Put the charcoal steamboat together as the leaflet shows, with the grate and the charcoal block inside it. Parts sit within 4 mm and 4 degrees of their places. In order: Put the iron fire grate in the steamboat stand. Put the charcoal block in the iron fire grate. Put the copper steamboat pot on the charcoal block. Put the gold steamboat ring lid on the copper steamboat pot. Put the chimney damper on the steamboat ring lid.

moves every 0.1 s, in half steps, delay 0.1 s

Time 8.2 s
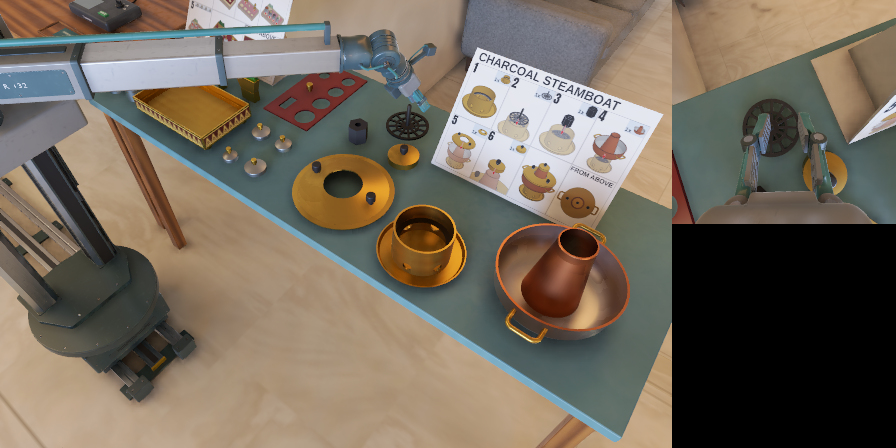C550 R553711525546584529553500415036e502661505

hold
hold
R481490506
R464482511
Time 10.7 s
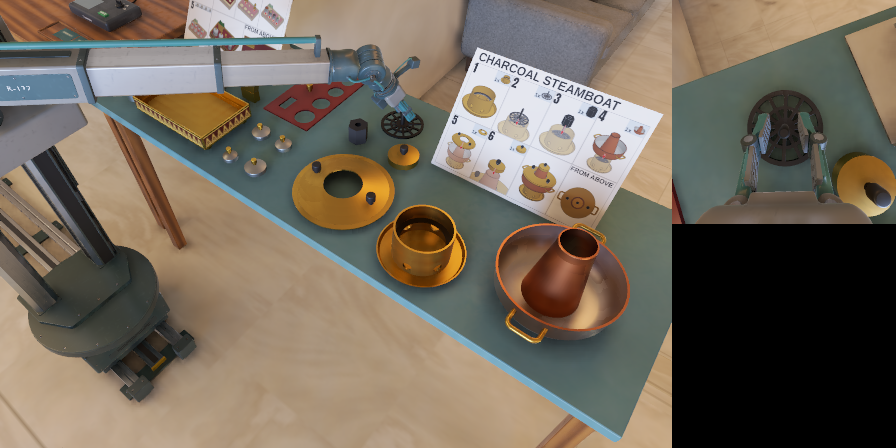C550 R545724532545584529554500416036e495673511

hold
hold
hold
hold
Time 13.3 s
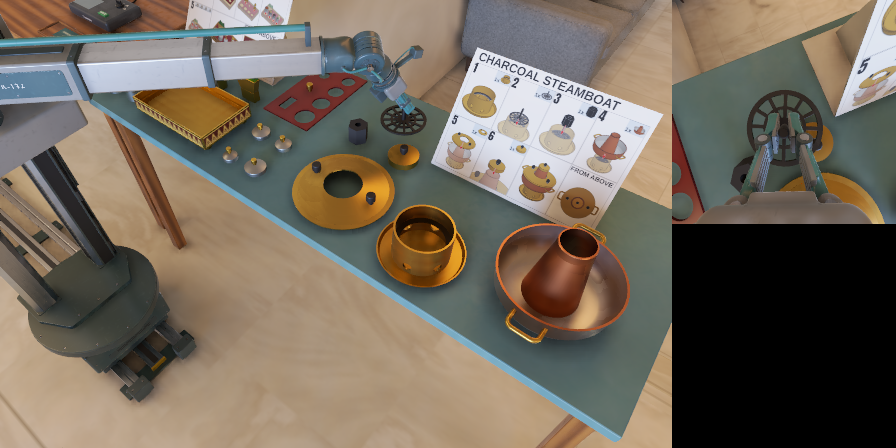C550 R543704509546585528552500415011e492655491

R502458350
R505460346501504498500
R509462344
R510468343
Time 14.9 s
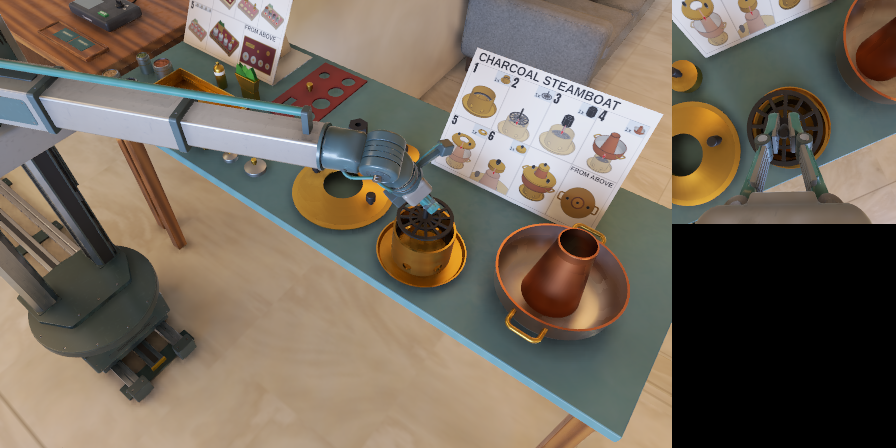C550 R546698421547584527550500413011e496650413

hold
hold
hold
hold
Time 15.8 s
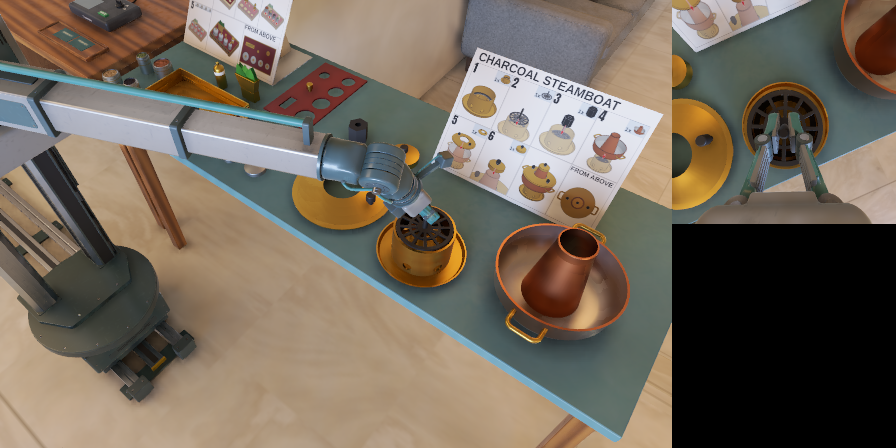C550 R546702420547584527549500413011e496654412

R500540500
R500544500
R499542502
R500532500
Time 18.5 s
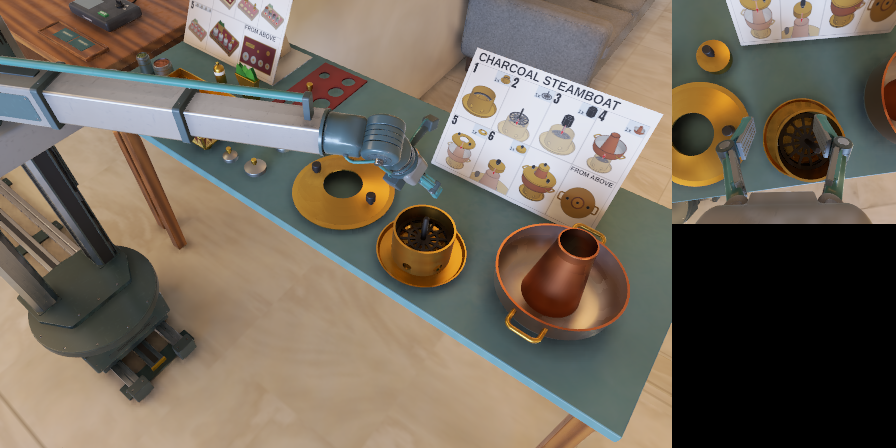C550 R542695442537585538578493438074e496647428

R445534654499462502500
R442540651500468503500
R438542651501472506500
R436542649501476506500
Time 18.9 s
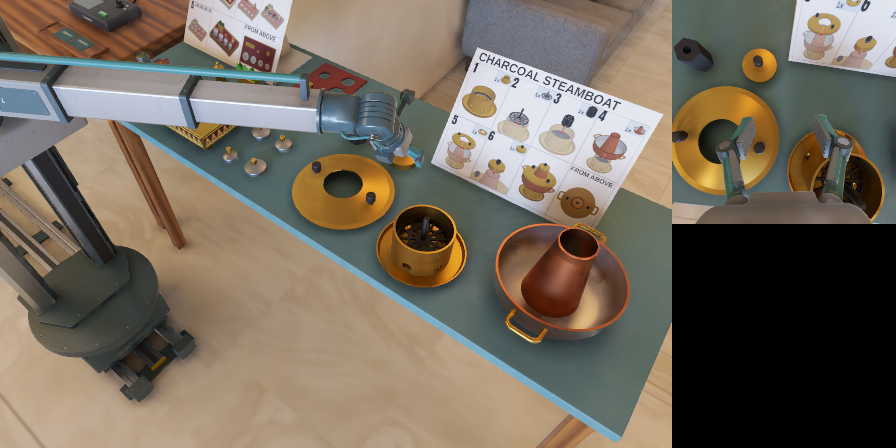C550 R534700466528585544589493456074e492652446

R434540648501478506500
R434540648501478506500
R433540647501478506500
R434540645501480506500
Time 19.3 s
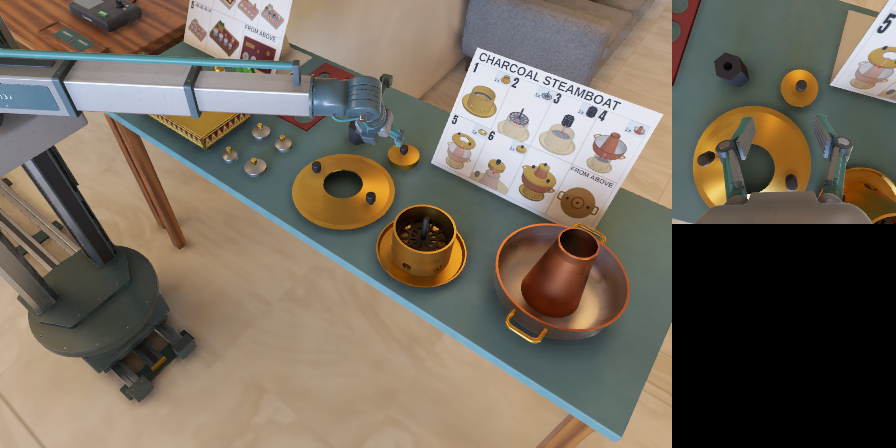C550 R524706489520586547594496467074e487657465

R435540641501480506500
R445536621501484506500
R457534595501486506500
R473524560500492503500
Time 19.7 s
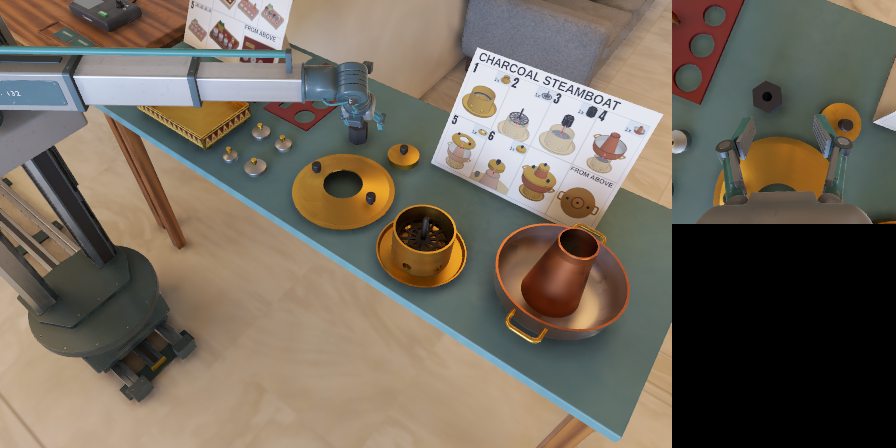C550 R514712509513586549597499476074e482662482

R486514532
hold
hold
hold
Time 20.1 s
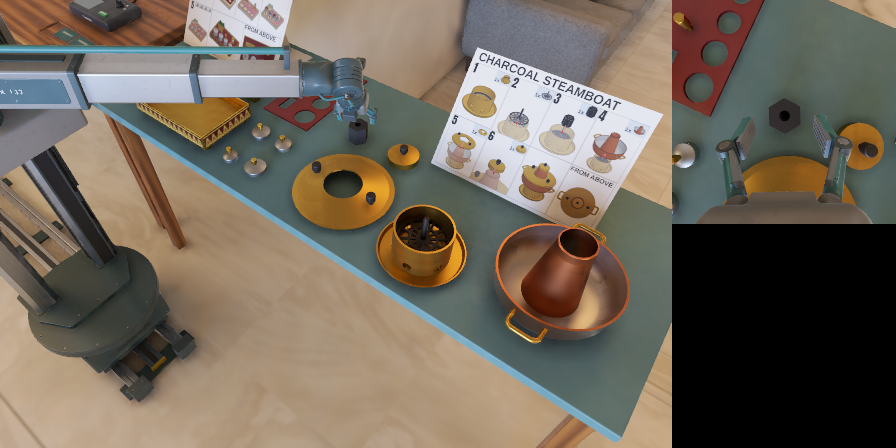C550 R512715515511586550598500479074e481664485

R502520507
R503540512
R504558518
R503562520
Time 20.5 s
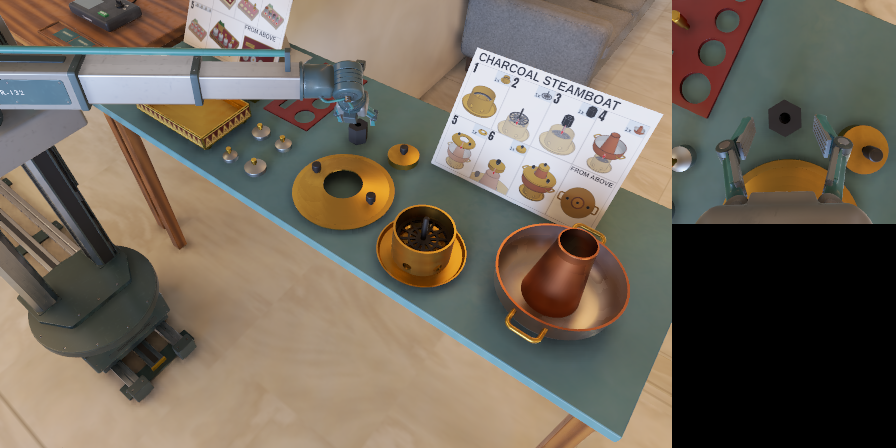C550 R512719516511586550598500479074e481668486

R503560520
R502552517
R503538512
hold
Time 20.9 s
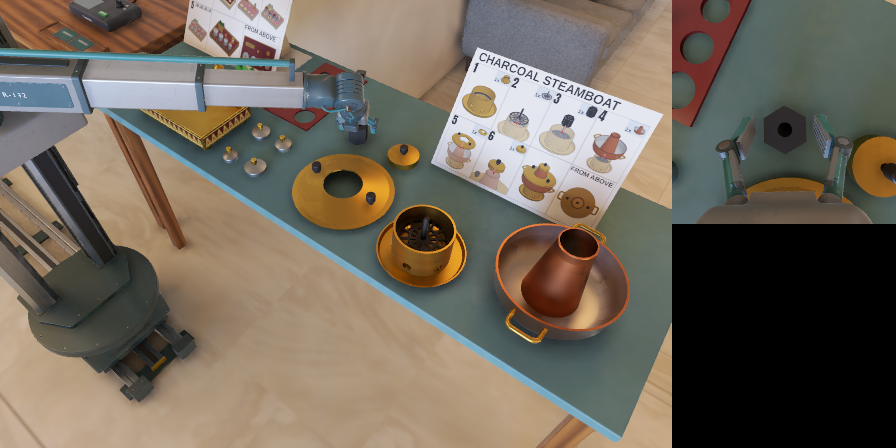C550 R513728519511586550598500479074e482675489

hold
R500502500500500500460
R500500500500500500460
R500500500500500500460
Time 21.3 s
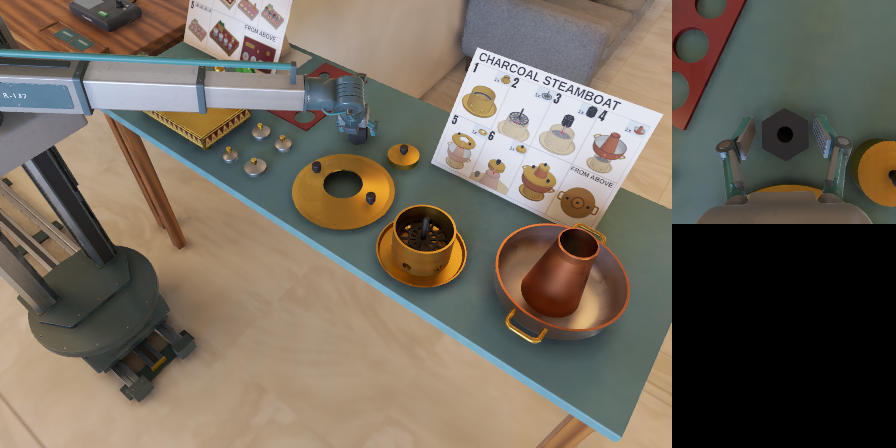C550 R513729519511586550598500479067e482676489

R500500500500500500463
hold
hold
hold
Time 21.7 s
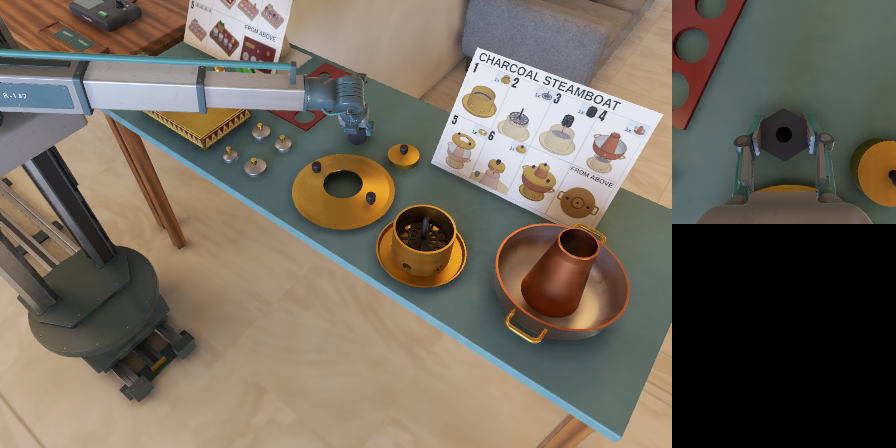C550 R513729519511586550598500479047e482676489

hold
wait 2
R500482500
R501466498
R503456490500504500500
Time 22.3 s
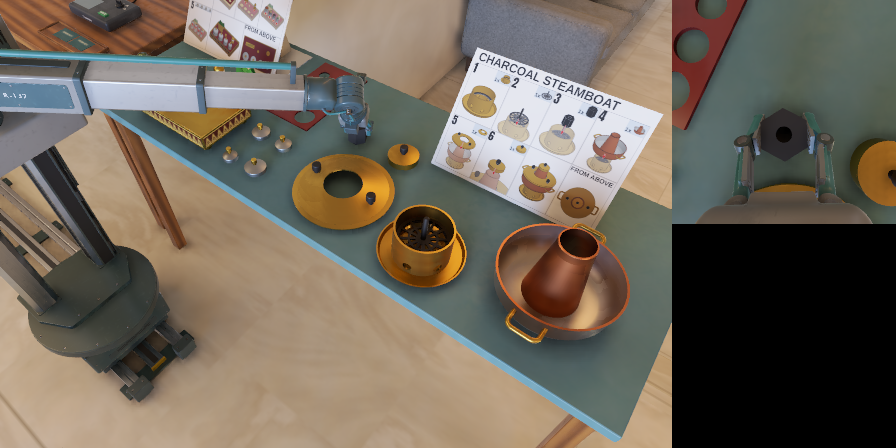C550 R513727519511586550598500479047e482675489

R507458478500508500500
R515462454500512500500
R522462434500514500500
R524464428500514500500
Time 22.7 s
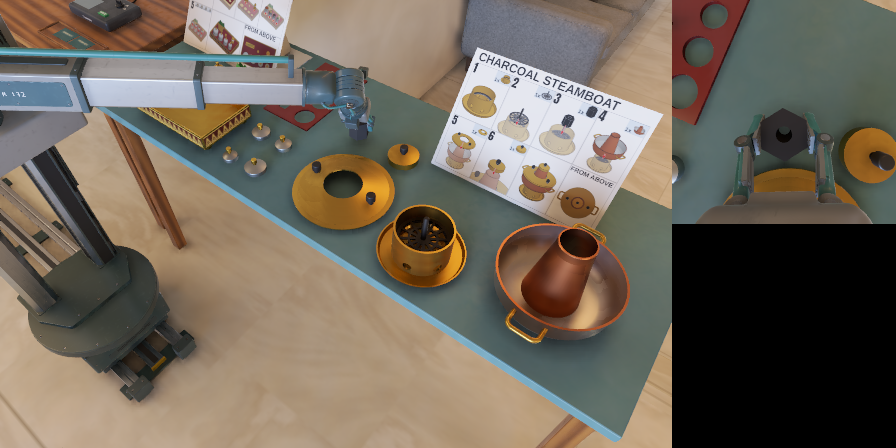C550 R514721514513586549597500474047e482669485

R522468434
R513480455500508500500
R508490476
R503496490500502500500
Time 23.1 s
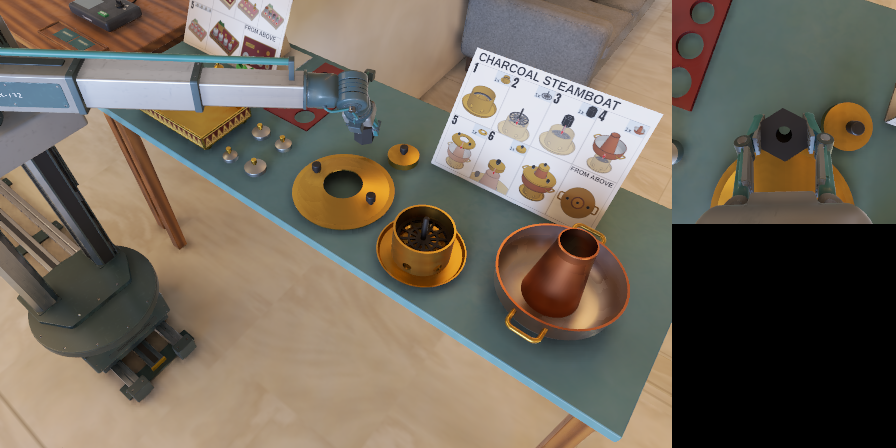C550 R517717506516586548595500469047e483666478

hold
hold
hold
R508492479500506500500
R516484455500510500500
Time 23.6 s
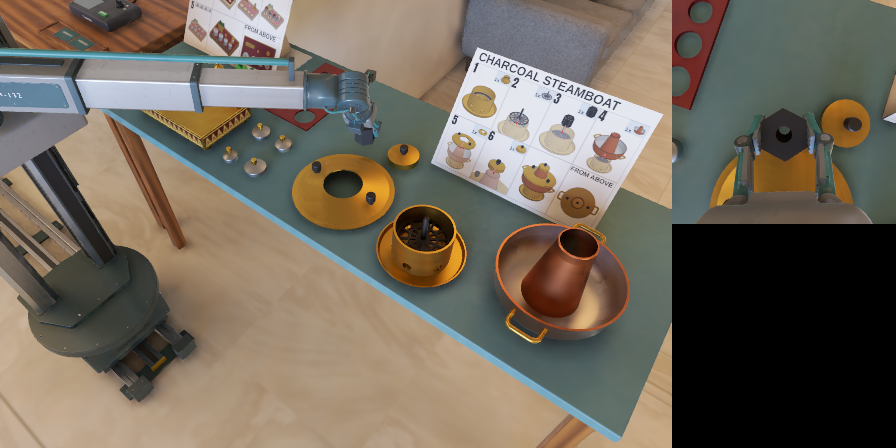C550 R517717505516586548595500469047e483666477

R528474419500520500500
R536464395500526500500
R542456377500530500500
R544450371500530500500
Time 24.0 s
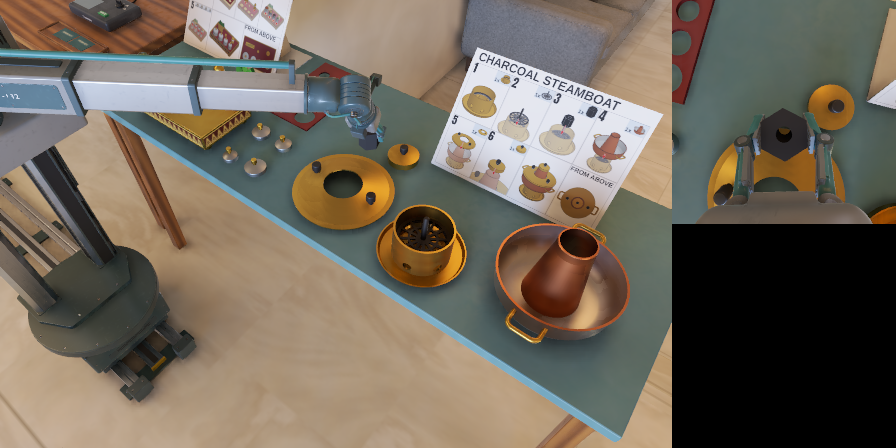C550 R521713494520586547592500460047e485661466

R544446368500528500500
R541442368500524500500
R539438367500518500500
R538438369500512500500
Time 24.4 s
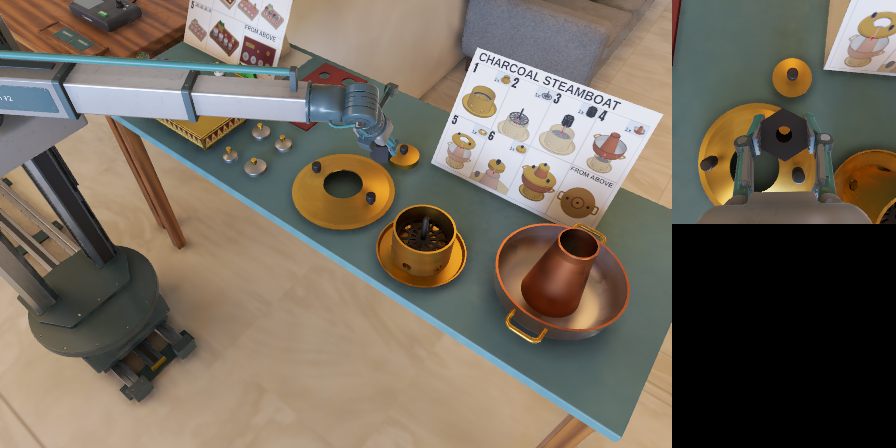C550 R528705474527586543585500447047e488654449

R541444368
R544448368
R546458365
R549466364500502500500
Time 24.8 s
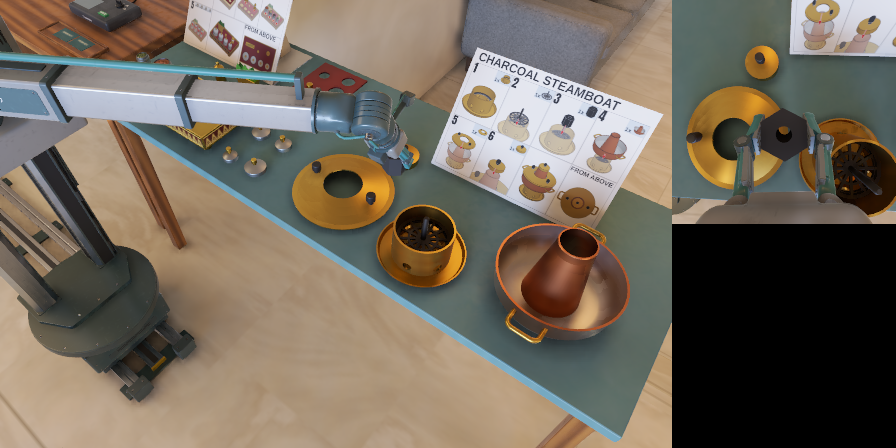C550 R534696453528586542583500444047e494647432

R551476361
R552484364
R548494376
R540504395
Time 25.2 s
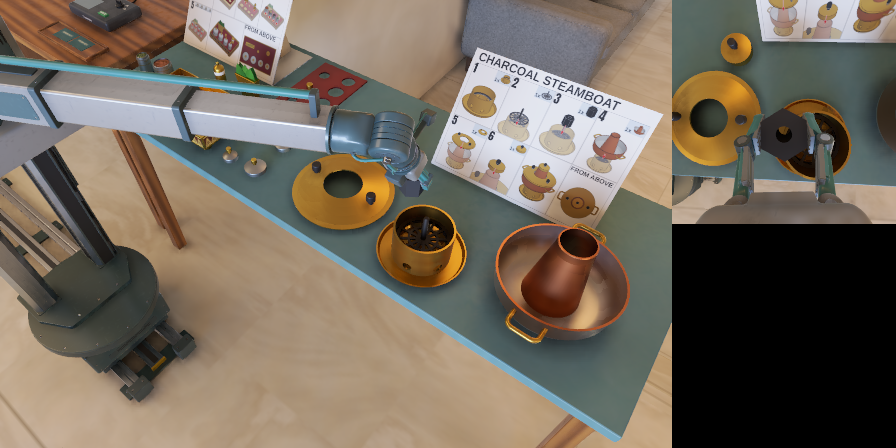C550 R542692433529586542582500443047e502644413

R528516429
R515524459
R506522482
hold
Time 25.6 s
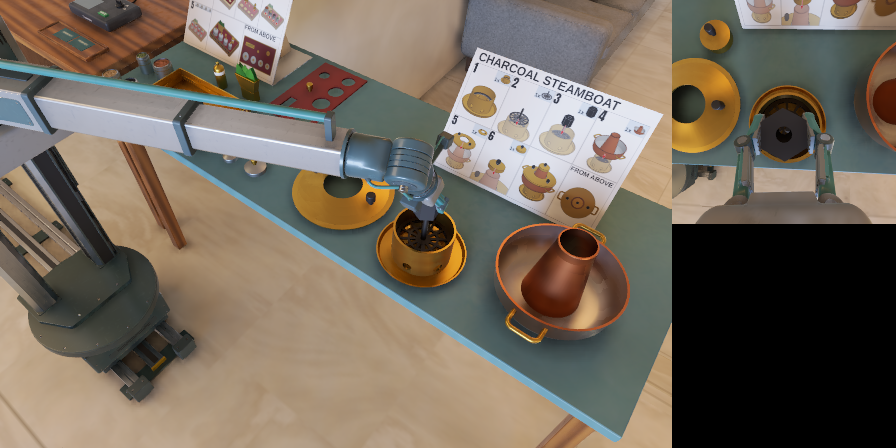C550 R546695421529586542582500443047e506646405

hold
hold
hold
R502506501498500499500
R502512501
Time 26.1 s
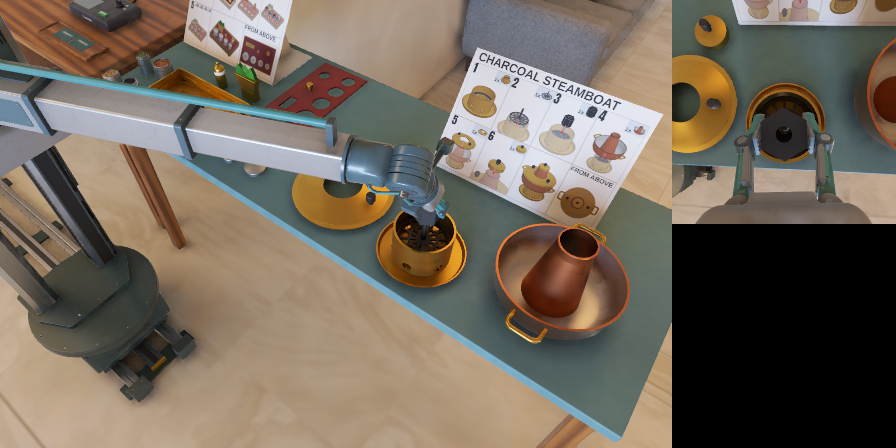C550 R546696421529586542582500443047e506647404

R502524501
R502532501
R500542500
R500552500
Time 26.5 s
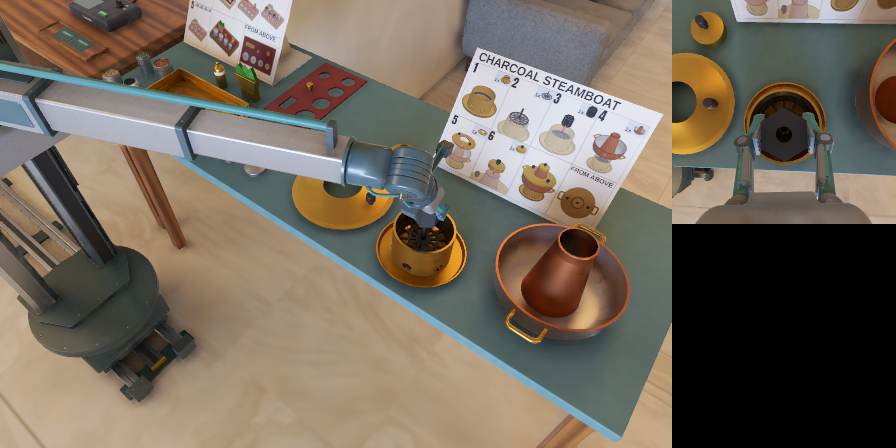C550 R547699421529586542582499443047e506651405

R499556502
R499558502
R499558502
R500554500
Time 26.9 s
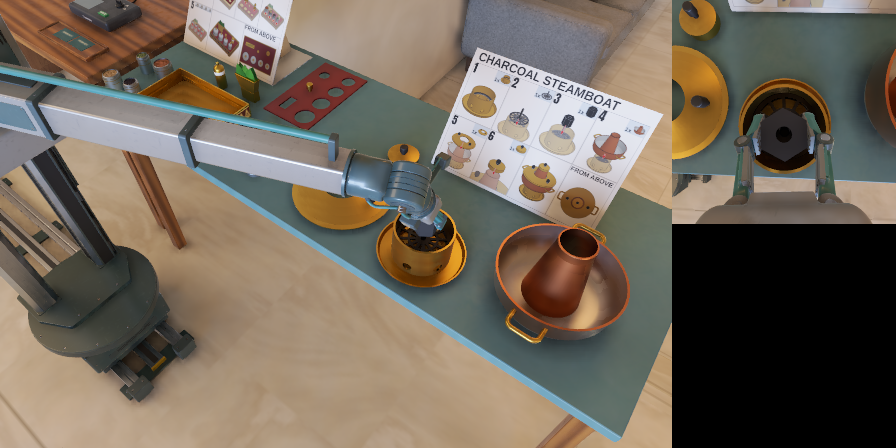C550 R547708421529586542582499443047e506659405

R500544500
R500532500
hold
R500510500
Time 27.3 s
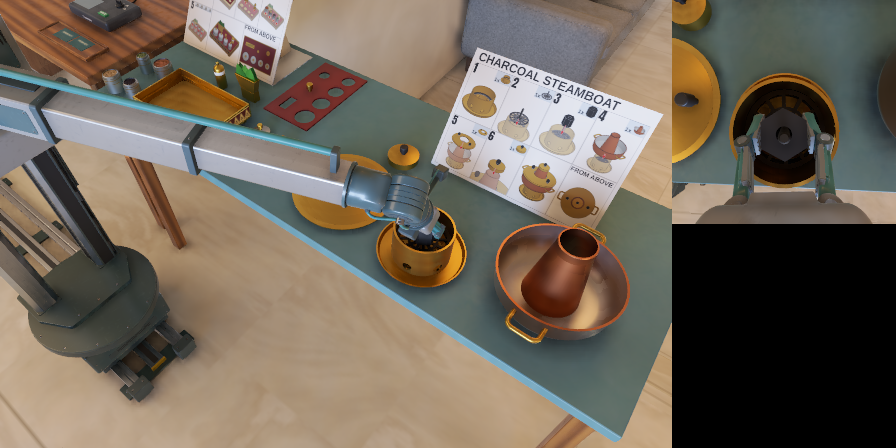C550 R547715421529586542582499443047e506664405

hold
hold
R500504500500500500516
hold
hold
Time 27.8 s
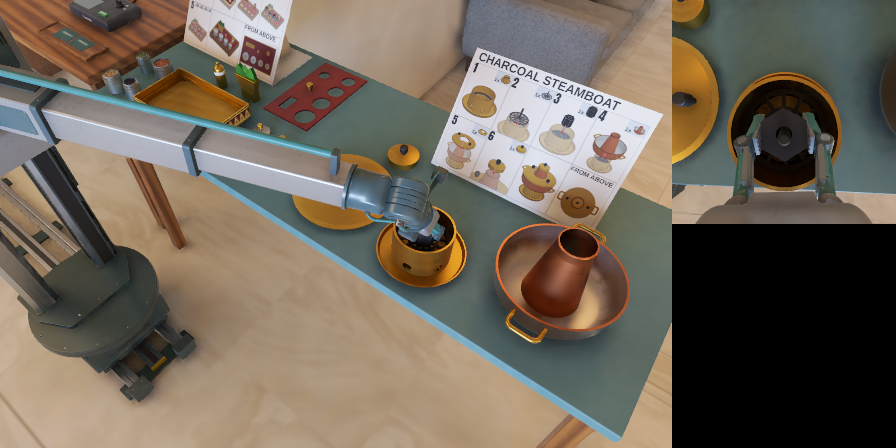C550 R547715421529586542582500443047e506665405

hold
hold
hold
hold
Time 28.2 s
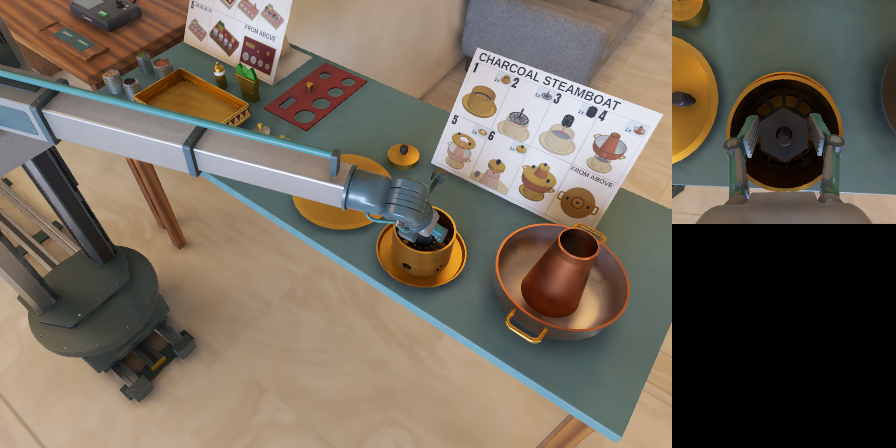C550 R547715421529586542582500443063e506665405

hold
R500478500
R500454500
R500428500
R501414498500504497533
R511414496497524490500
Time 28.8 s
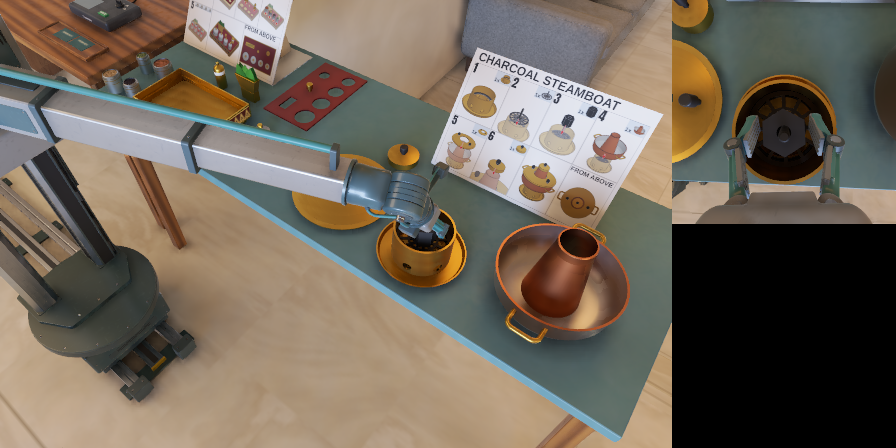C550 R547709421529586542582499443063e506657405

R522422491497550480500
R539432484500572470500
R556434475504584461500
R579436461512590454500
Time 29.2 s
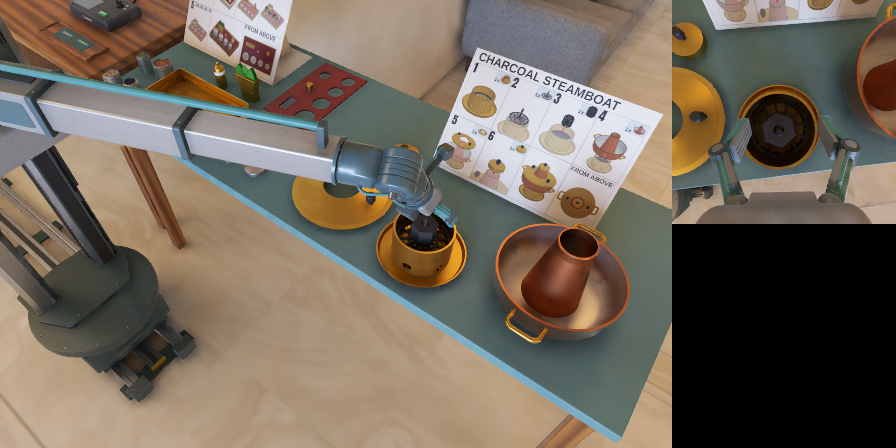C550 R550697420547583531565491425095e499649410

R597438450518590449500
R614442440523586445500
R622448436527580443500
R611456441528566446500
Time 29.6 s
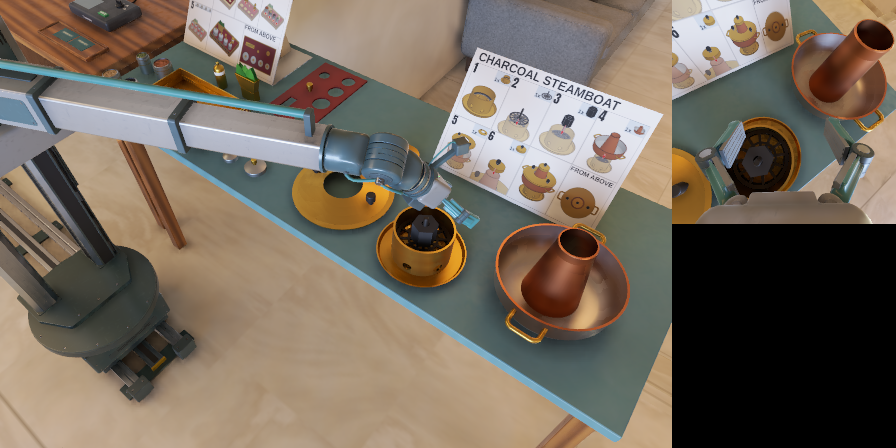C550 R565688412575565509522488403096e499651414

R592464454525552454500
R560476470517532468500
R532486484510518480500
hold
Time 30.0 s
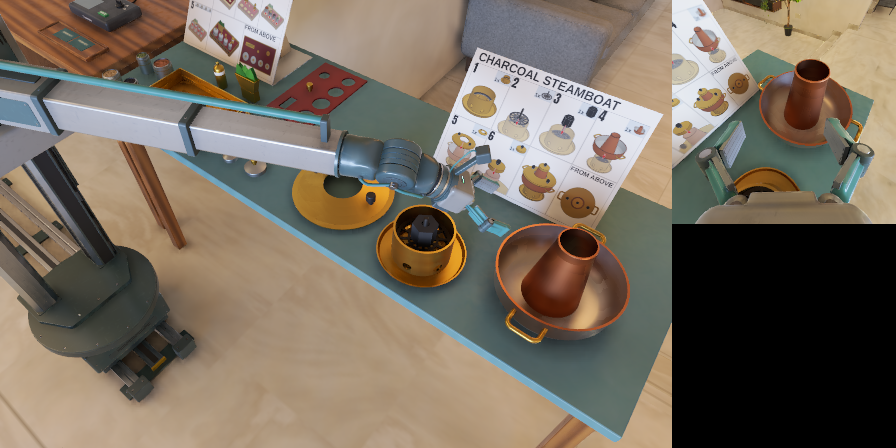C550 R578682406588546494494499400096e504655416

hold
hold
hold
B501500500
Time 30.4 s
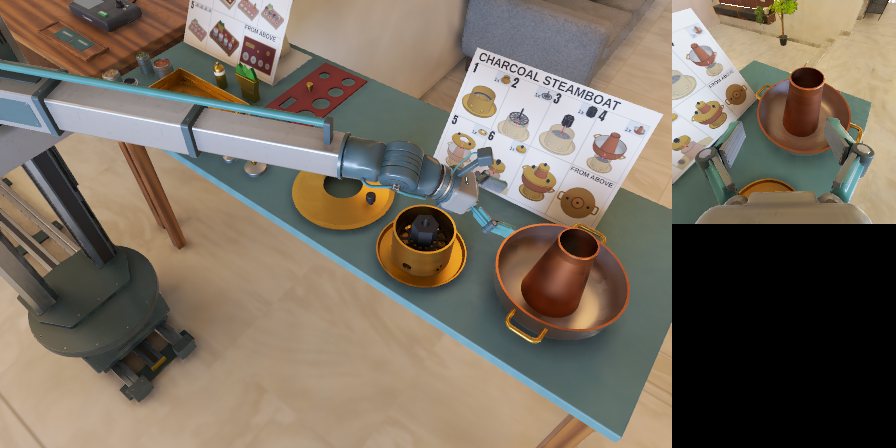C550 R579682405590544493492500400096e504656416

B510500500
B525500500
B540500500
B548500500
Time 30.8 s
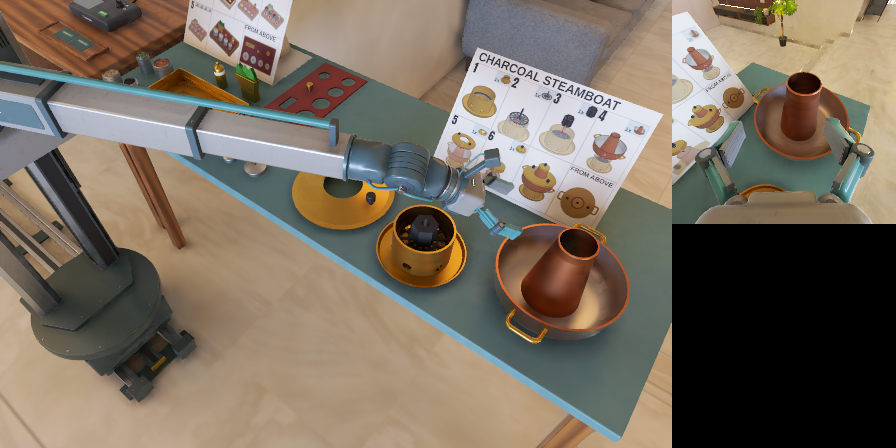C550 R586682400590544492492500400096e511656410

B546500500
B534500500
B517500500
hold
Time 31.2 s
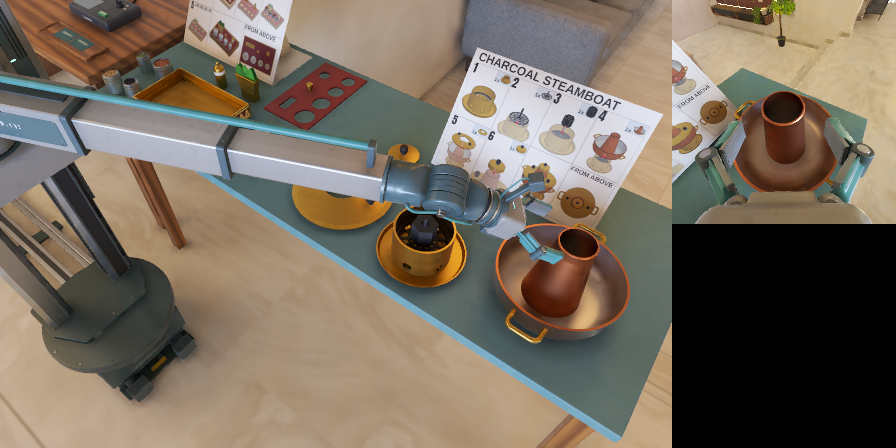C550 R598683390589544493492500400096e522656401

hold
hold
hold
hold
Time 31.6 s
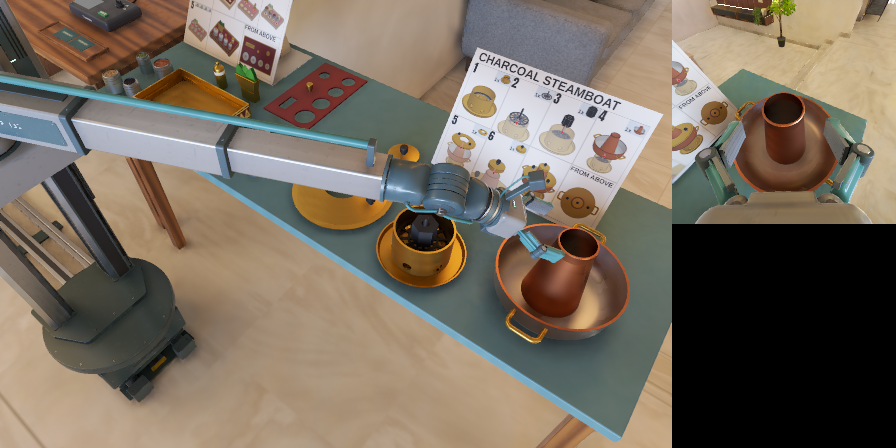C550 R597682391590544493492500400096e522656402

hold
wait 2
R516512499
R531524498
R547534497
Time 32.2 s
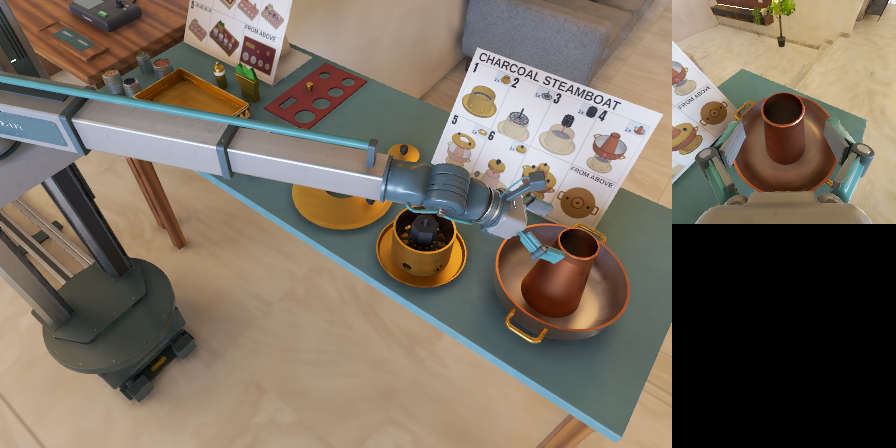C550 R598682391590544493492500400096e523657401

R554538498
R554536498
R552534497
R548532496
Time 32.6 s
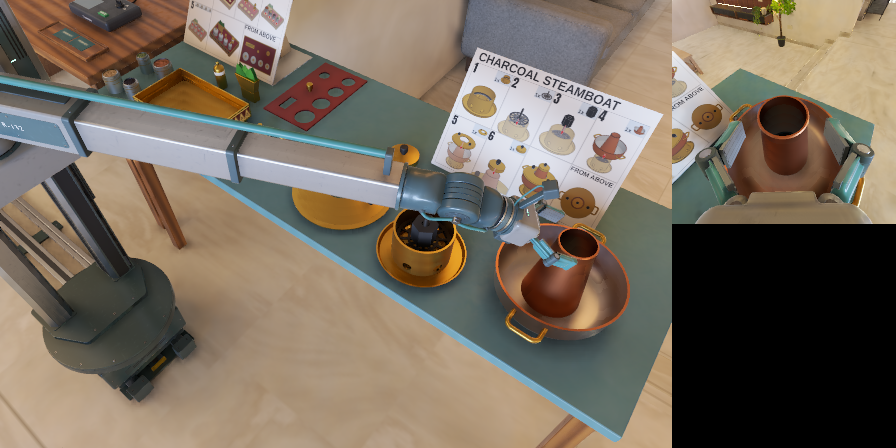C550 R606688390590544493492500400096e532662401

R542530497
R530522497
hold
hold
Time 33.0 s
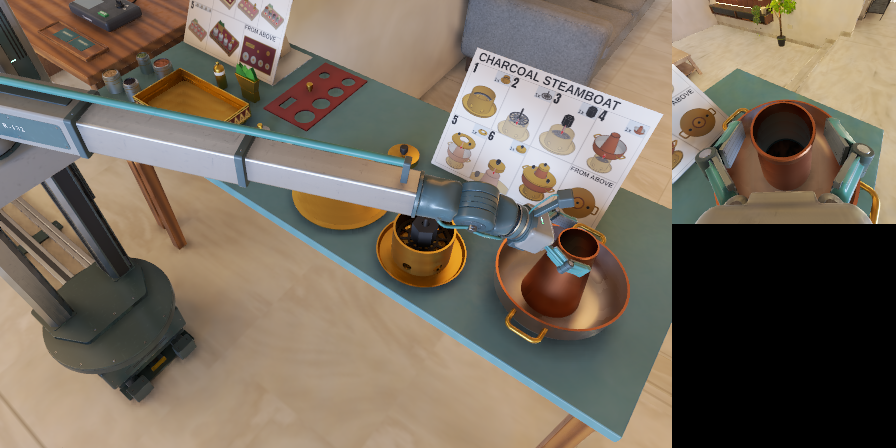C550 R612692390590544493492500400096e537666400

R500500500500500500460
R500500500500500500460
R500500500500500500460
R500500500500500500460
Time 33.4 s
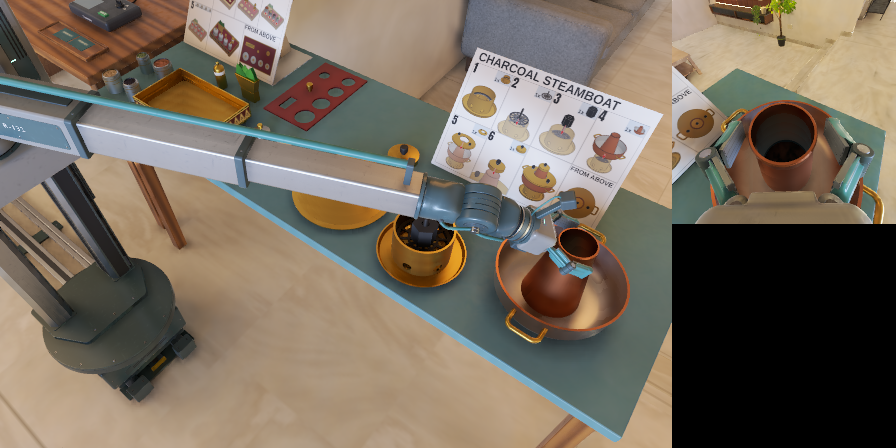C550 R612693390590544493492500400091e537666400

hold
hold
hold
hold
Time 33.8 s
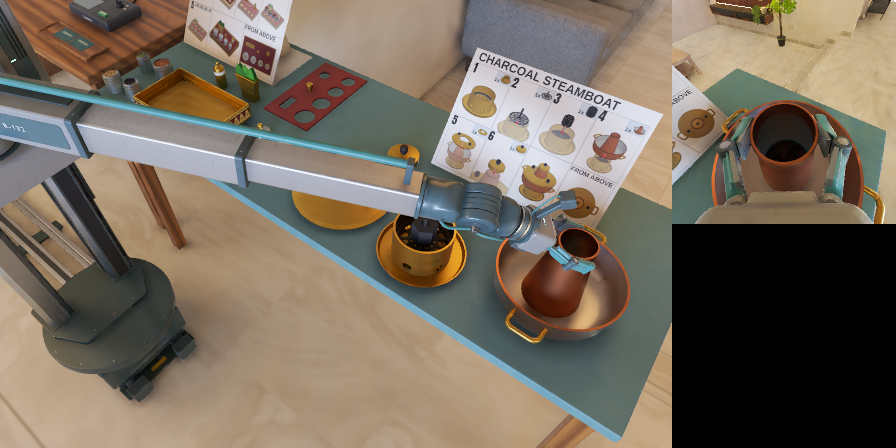C550 R612693390590544493492500400073e537666400

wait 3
R501490498
R500480500
R496468502500492500500
R491456506500484500500
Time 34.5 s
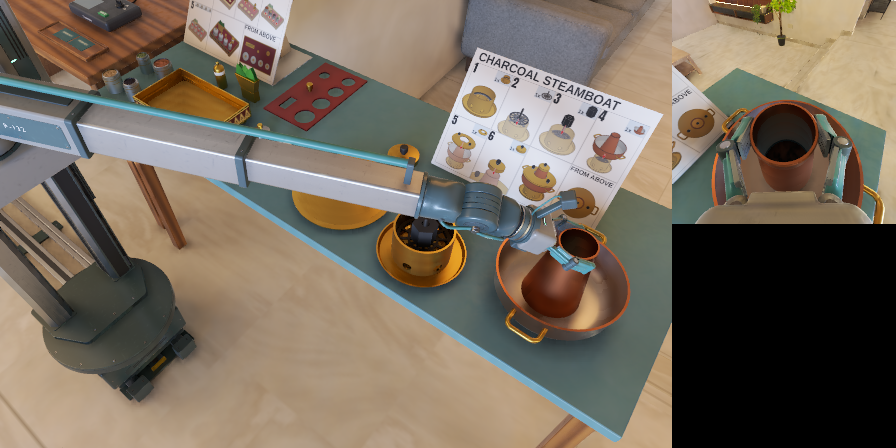C550 R612692390589545493492500400073e537665400

R479442514500474497500
R469438522500466497500
R461434526500464497500
R457434528498464499500
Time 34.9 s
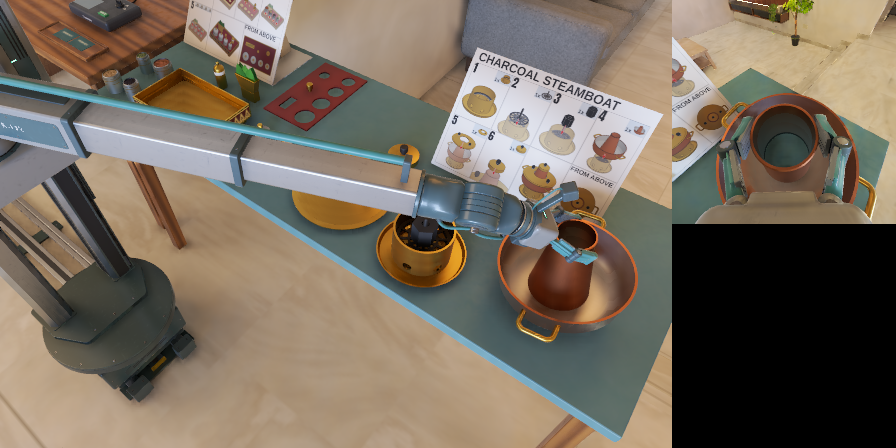C550 R609685392589544507508500400073e534658395

R458438526498468499500
R463452523500474500500
R472464517501480498500
R479472512501486498500
